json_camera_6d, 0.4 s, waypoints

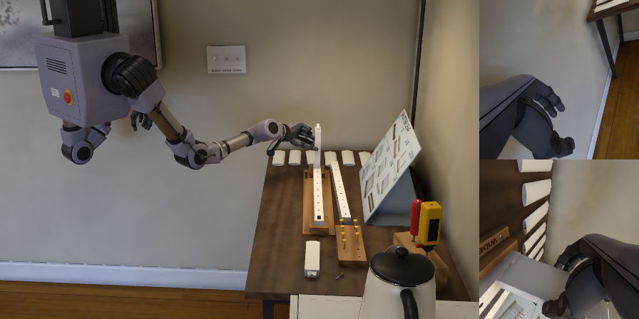R 285 -54 2038, 92 40 5, 12 -37 92, 50, tips 15 12 124, 23 77 125, 5 77 125, -12 43 56, -28 40 51. L -407 -133 2224, -9 94 32, -71 16 -69, 42, tips 15 -18 124, 23 -76 126, 5 -75 125, -13 -76 122, -34 -76 109. Base. Camera 853, -3 -93 -37
{"right": {"position": [0.285, -0.054, 2.038], "rotation": [-0.384, 0.837, 0.390, 0.118, -0.374, 0.920], "gripper": 0.050, "thumb": [0.015, 0.012, 0.124], "index": [0.023, 0.077, 0.125], "middle": [0.005, 0.077, 0.125], "ring": [-0.012, 0.043, 0.056], "little": [-0.028, 0.040, 0.051]}, "left": {"position": [-0.407, -0.133, 2.224], "rotation": [0.698, 0.292, -0.654, -0.709, 0.161, -0.686], "gripper": 0.042, "thumb": [0.015, -0.018, 0.124], "index": [0.023, -0.076, 0.126], "middle": [0.005, -0.075, 0.125], "ring": [-0.013, -0.076, 0.122], "little": [-0.034, -0.076, 0.109]}, "base": [0.000, 0.000, 0.000]}

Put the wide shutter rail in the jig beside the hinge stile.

{"right": {"position": [0.285, -0.053, 2.038], "rotation": [-0.385, 0.837, 0.390, 0.118, -0.375, 0.920], "gripper": 0.054, "thumb": [0.016, 0.009, 0.124], "index": [0.023, 0.079, 0.126], "middle": [0.005, 0.080, 0.125], "ring": [-0.012, 0.043, 0.056], "little": [-0.028, 0.040, 0.050]}, "left": {"position": [-0.407, -0.133, 2.224], "rotation": [0.698, 0.292, -0.654, -0.709, 0.161, -0.686], "gripper": 0.043, "thumb": [0.015, -0.017, 0.124], "index": [0.023, -0.076, 0.126], "middle": [0.005, -0.075, 0.125], "ring": [-0.014, -0.076, 0.122], "little": [-0.034, -0.076, 0.109]}, "base": [0.000, 0.000, 0.000]}
